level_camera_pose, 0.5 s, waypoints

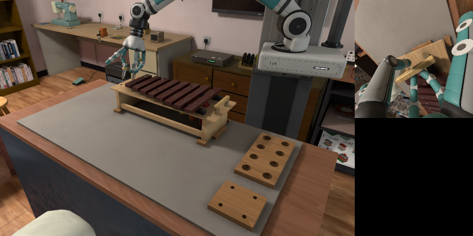R -219 393 1134, -23 93 -27, 86 6 -50, 30, tips 0 -23 146, 113 -36 129, 13 19 147, -14 19 146, -113 -36 129. Base. Camera 571, 0 50 87, 100 0 0
R445598534477593473586506450030t500500500i500500500m500500500r500500500l500500500 B500500500

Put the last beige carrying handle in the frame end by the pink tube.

R445598534476593471586507450031m500499500
